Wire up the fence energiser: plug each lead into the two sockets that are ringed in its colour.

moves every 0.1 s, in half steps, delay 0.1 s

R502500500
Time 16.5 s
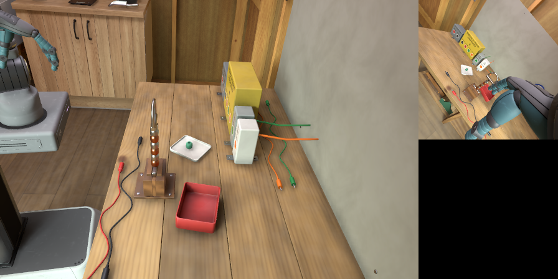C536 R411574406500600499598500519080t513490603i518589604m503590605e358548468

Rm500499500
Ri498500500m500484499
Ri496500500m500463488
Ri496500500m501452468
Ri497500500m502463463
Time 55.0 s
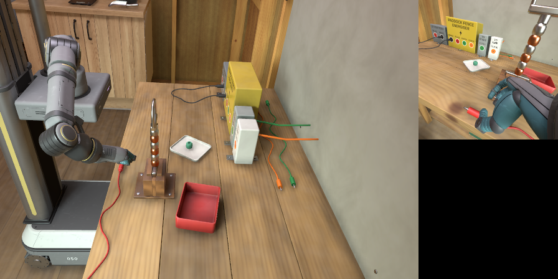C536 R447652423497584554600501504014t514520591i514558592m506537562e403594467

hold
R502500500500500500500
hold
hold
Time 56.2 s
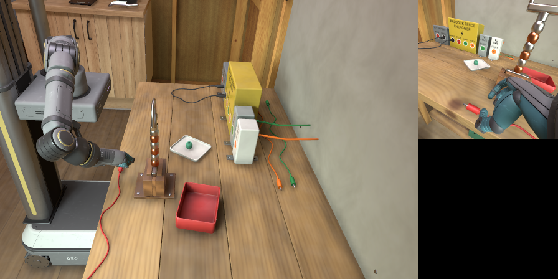C536 R447653422497584554600500505014t514520591i514558592m506537562e402596466

hold
R501514516
R503528528
R505544536498502500500
R503552532t500503500i500497500
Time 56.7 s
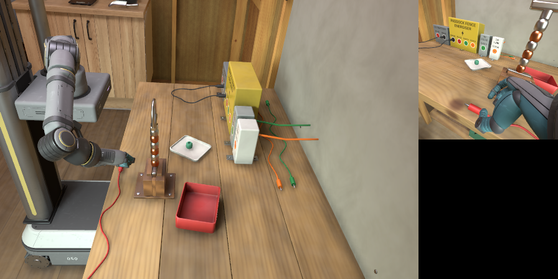C536 R447655424497584555600500505014t514520591i514558592m506537562e403594467

R503548522t500505500i500495500
R502538512
Ri501495500
R500510502i501495500
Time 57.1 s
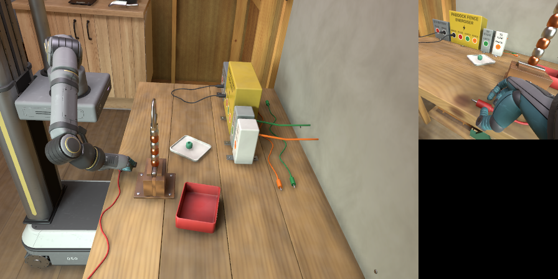C536 R448662428498584554600500504009t514524591i515554592m506537562e404593468

Ri500495500
Rt500497500i500495500
Ri500495500
Rt501503498i501497498
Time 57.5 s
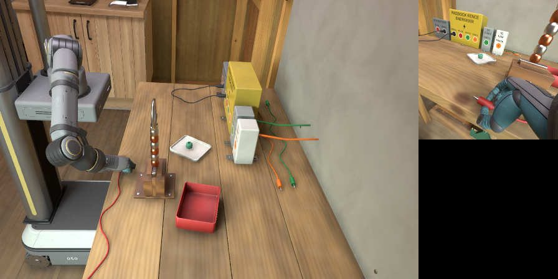C536 R448663428498584554600500504006t514525591i515549592m506537561e404593468

R500490502t501509497i501495496m500500498
R502472502t501514495i502492494m500500497
R505448520t500510496i501493496
R514428551t501506498i501495498m500500497
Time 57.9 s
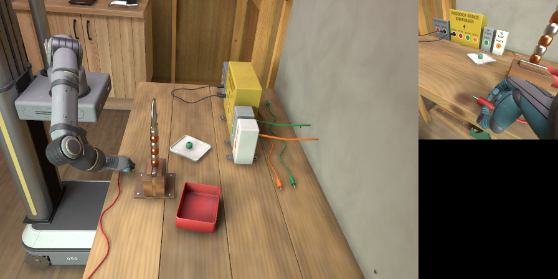C536 R448662428498584554600500504003t515526590i516547591m506537560e404592468

R521420585t501504499i500496499e511394566
R528420609t501505498i501495498m500500497
R529426623t501507497i501494497
R529430627500502502500t501508496i502493496m500500498
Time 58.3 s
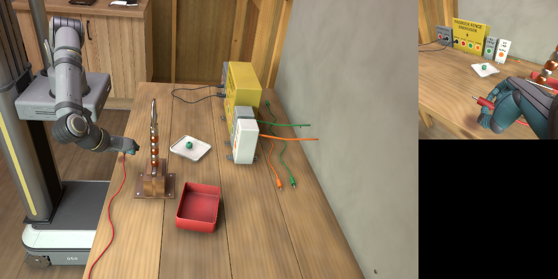C536 R451651438498584553600500504004t514526590i515548592m506537557e405578476

R531430629500504506500t501509496i502492495m500500498
R531432629500506508500t501510495i502491494m500500498
R531434629500510512500t501511495i501490494m500500498
R531436629497514514500m500501498
